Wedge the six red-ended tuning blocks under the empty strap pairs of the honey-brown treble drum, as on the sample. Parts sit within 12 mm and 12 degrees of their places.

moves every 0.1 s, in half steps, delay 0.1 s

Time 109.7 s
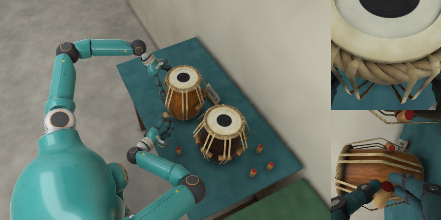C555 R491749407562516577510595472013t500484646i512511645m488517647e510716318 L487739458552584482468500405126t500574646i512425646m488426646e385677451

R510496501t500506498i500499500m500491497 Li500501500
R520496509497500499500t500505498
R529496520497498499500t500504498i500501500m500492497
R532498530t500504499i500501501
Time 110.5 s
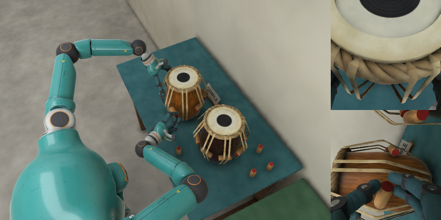C555 R499748416559517579512595471013t500484646i512511645m488517647e512713317 L487739458552584482468500405126t500575646i512426646m488426647e385677451

R497500530500478500500m500492497
R493500528500476500500t500506498i500499500m500490497
R491500524500478500500t500507498i500498500
R489500521500480500500m500489496
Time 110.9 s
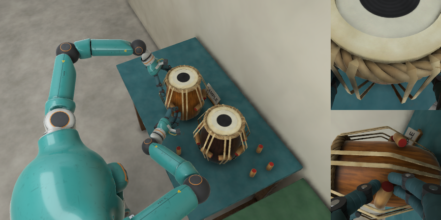C555 R499748421548517586516595473013t500484645i512511645m488518647e513711316 L487739458552584482468500405126t500575646i512426646m488426647e385677451

R491500520500484500500
R492506517500488500500t500506498m500491497e498492504
R493510511500492500500t500505498i500501500m500492497
R496514505t500504499i500502501
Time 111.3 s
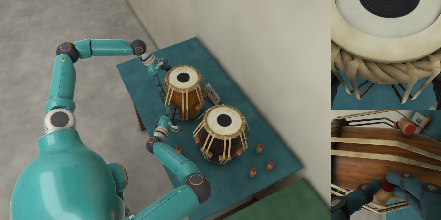C555 R496749426537517591519595475012t500484646i512509645m488517647e513709316 L487739458552584482468500405126t500575646i512426646m488426647e385677451

R498524501t500503499m500493498
R501526502i500502501 L500500500
R501524502m500494498
R500518500t500503499i500502500
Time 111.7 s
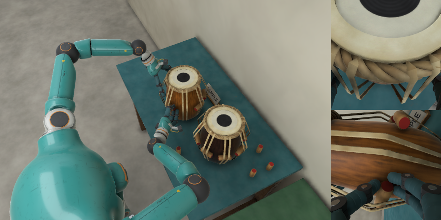C555 R496753427536517592519595475014t500483646i512511646m488518647e512712317 L487739458552584482468500405126t500575646i512426646m488426647e385677451

R500512500
R501508502
Rt500504499m500493498
Rt500505498i500499500m500492498
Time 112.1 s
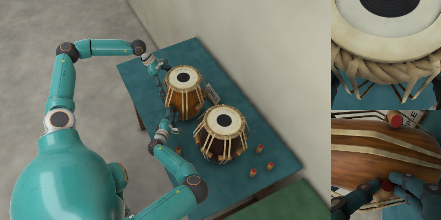C555 R496756427536517592519595475015t500483646i512513646m488517647e511714317 L487739458552584482468500405126t500575646i512426646m488426647e385677451

Rt500506498i500498500
R502500499i500498499
Rt500503499i500499500m500496499 L498496501
R499500498t500499500i500501500m500500499 L492488502
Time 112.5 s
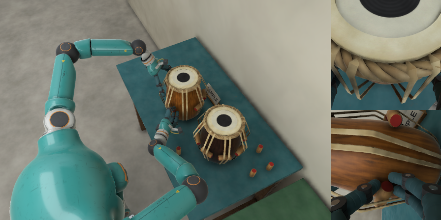C555 R496756427536517592519595475014t500484646i512511646m488517647e511714317 L487739458552584482468500405126t500575646i512426646m488426647e385677451

R497500495t500498500i500503500m500501499 L484474505
R493500488t500497500i500505500m500502499 L476462507
R487498475t500496500i500506500m500504500 L472454508500498500500
R479494461t500492500i500510501m500508500 L468450505500494500500
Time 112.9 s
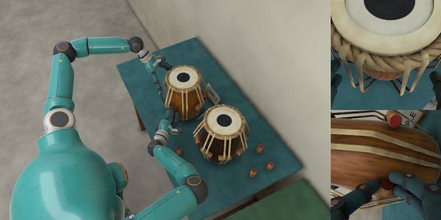C555 R495756426536517592519595475017t500482646i512513645m488519646e512714316 L484734459552584483468500405126t500575646i512426646m488426647e382675450

R475490447497498495500t500488500i500514501m500511500 L467454497500486500500
R476488437494496487500t500491500m500508500 L471460483500474500500
R481490434490492476500 L477468470500462500500
R488496439484490466500 L482476459499456498500
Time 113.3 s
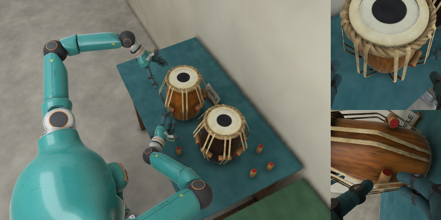C555 R490755415535517592524593473039t500471646i512526646m488528647e515713312 L477724458553584489478500402126t500575646i512426646m488426647e373671447

R493502443478488457500e516448495 L490488452498452501500
R497506445475486452500i500501500e511442503 L499496449498450501500
R499506449474484450500 L508504448498450501500
R499508449474484450500 L518510449497452499500e539496509
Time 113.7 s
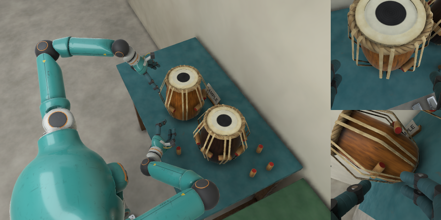C555 R488755402533521592552577464042t500470646i512529647m488529647e519702310 L474721449554584507513501401126t500575646i512426646m488426647e369669445

R500508451474486450500 L523516458499458498500
R503512451474488450500 L527522472499466498500
R504514453472488451500 L526532489500476500500
R506516452472488451500 L524538501500488500500
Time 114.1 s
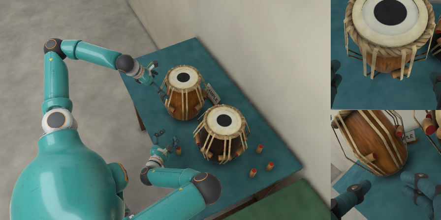C555 R489756391532527591580544459043t500469646i512529647m488529647e519691312 L479724441550584523542500409126t500575646i512426646m488426647e378669448

R508516453471488449500 L521540508
R510518452470490451500 L520538509
R511518456472490454500 L518532510
R508516460476490456500 L517530508
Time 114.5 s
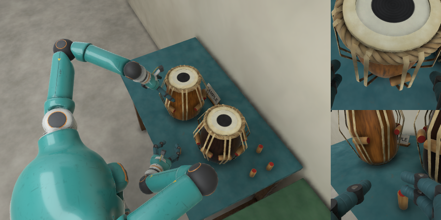C555 R491760380537535586592498462043t500469646i512529647m488529647e514682317 L484733442548584526547500412126t500575646i512426646m488426647e386673450

R508512467481492465500 L514524508
R504510476485496476500 L510516505
R503506486492498486500 L505508504
hold
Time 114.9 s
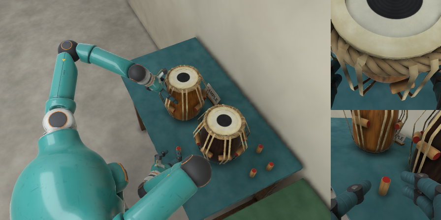C555 R492763374540537584591473468043t500469646i512529647m488529647e511680321 L487737443548584526547500412126t500575646i512426646m488426647e388675450

R500500500499500498500
hold
L500500500
R500502504
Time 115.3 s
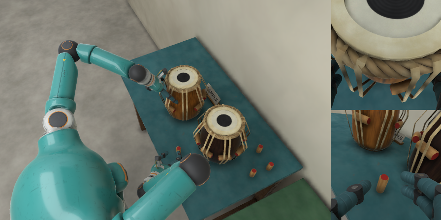C555 R492763373541537583590470469043t500469646i512529647m488529647e511680321 L487738444548584526547500412126t500575646i512426646m488426647e389675450

R504508510
R508516516
R513522525
R518526533
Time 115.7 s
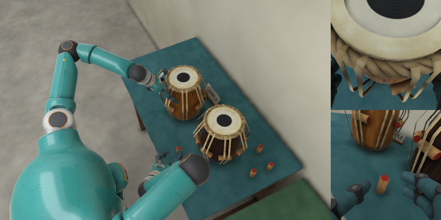C555 R493765376541537583590470469043t500469646i512529647m488529647e511682322 L487738444548584526547500412126t500575646i512426646m488426647e389675450

R517528536
R516528534
R513524529
R511518522
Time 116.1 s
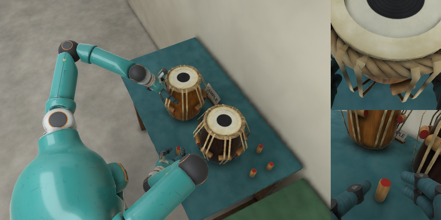C555 R497770382541537583590470469043t500469646i512529647m488529647e510685323 L487738444548584526547500412126t500575646i512426646m488426647e389675450

R507512515
R504506507
R501502502
hold
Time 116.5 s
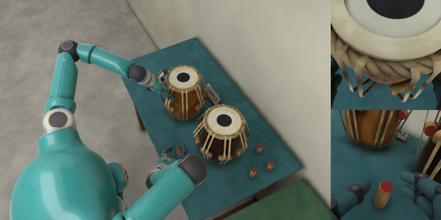C555 R498773386541537583590470469043t500469646i512529647m488529647e509687324 L487738444548584526547500412126t500575646i512426646m488426647e389675450

hold
R501502502t500510499i500492500m500492500 L501502502t500492500i500509500m500509500
R499504503t500513499i500488500m500488500 Lt500488500i500512500m500512500
R499504503t500513500i500488500m500488500 L501504502i500512500m500511500
Rt500503499i500498499m500498499 Lt500491499i500511499m500511499
Rt500511496i500492497m500492497 Lt500493500i500512500m500511500
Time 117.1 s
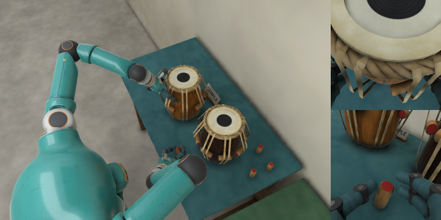C555 R498774386541537583590470469023t500480645i512520647m488520647e509688324 L487738444548584526547500412110t500564646i512437647m488437647e389675450

Rt500502500i500499500m500498500 Lt500494500i500512500m500511500
Rt500512496i500491498m500490498 Lt500494500i500506500m500498500
R500498500t500518492i500486495m500482494 L501500497t500493499i500504500
R500490500t500524488i500482493m500478491 Lt500500501i500504501m500506501
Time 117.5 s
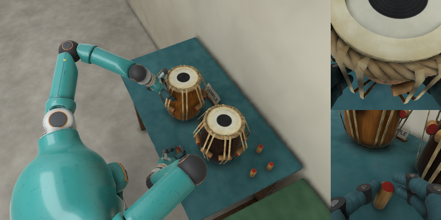C555 R498774386541537583590470469016t500484645i512516645m488519647e509688324 L487739444548584526547500412093t500557646i512449647m488443646e389675450

R500478500501502502500t500519490i500488495 L500500500t500490502i500514500m500520501
R499468503504506507500t500515493i500496499m500478491 L499500503500504500500t500479501i500523499m500529500
R496460505508510514500t500505499i500503503m500489497 L498500504500510500500t500472499i500524498m500528499
R495456510515516521500t500488506i500511506m500510505 L496500509500516500500t500470498i500526498m500528499
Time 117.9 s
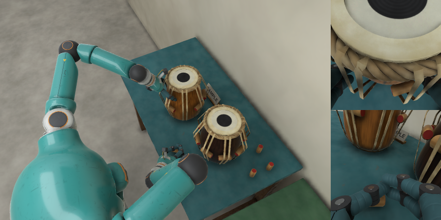C555 R498770387542537583590473467000t500497639i512503641m488504641e510685323 L487739444548584526546501411091t500556646i512451647m488445647e389675450

R489460513519520528500m500510505 L494500513497524499500
R492476510513514520500 L496500512499520498500i500527497m500528498
R498492504
hold
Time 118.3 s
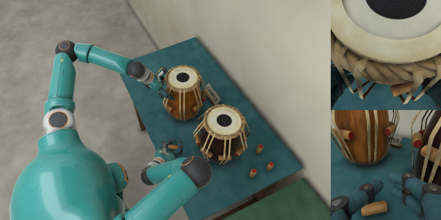C555 R497762389546535582589492454010t500486645i512513646m488513646e512683320 L486739446550584521536501407088t500553646i512451646m488445646e385675450

R500500500500500500500 L500500500500500500500
R500500500t500499500
L500500504497510499500
L498500515497528499500
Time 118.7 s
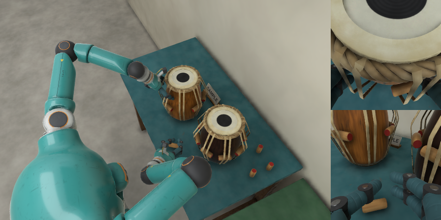C555 R497762389546536582588492454012t500485645i512514646m488514646e512683320 L486739446550584521536502407088t500553646i512451646m488445646e385675450

L497500523497538499500
L500500526497542499500
L500500523497544499500
L504500521499544498500
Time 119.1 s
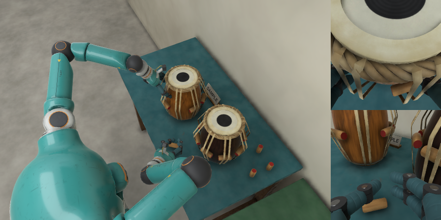C555 R497762389546535582589492454012t500485645i512514646m488514646e512683321 L485739451553584510517501401088t500552646i512450646m488445646e381675450

L504500518497544499500
L504500518498544501500
L506500517497542499500
L506500513497538499500
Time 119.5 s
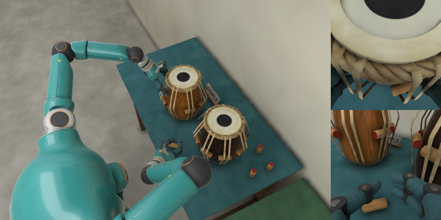C555 R497762389546536582589492454012t500485645i512514646m488514646e512683320 L486739455554584495490501400088t500552646i512449646m488445646e382676450

L504500510497532499500
L503500505498524501500
L500500500498518501500
hold
